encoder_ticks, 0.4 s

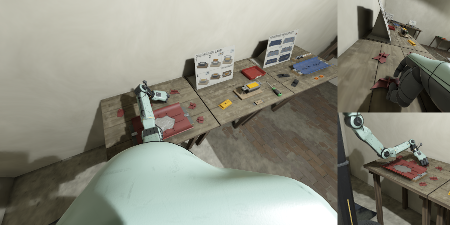R joints 0 32 66 -44 -92 108, 723 -156 15, 29 -15 -94, -28 -96 6, 10, tips 22 36 129, 24 77 130, 8 52 89, -14 49 80. Torso joints 674. Camera 97 -21 781, 52 -16 -84, -30 -96 0
2048,2414,2803,1546,998,3273,10,22,36,129,24,77,130,8,52,89,-14,49,80,674

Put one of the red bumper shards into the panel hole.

2048,2412,2788,1548,1012,3285,9,22,36,129,24,77,131,8,52,89,-14,49,80,674
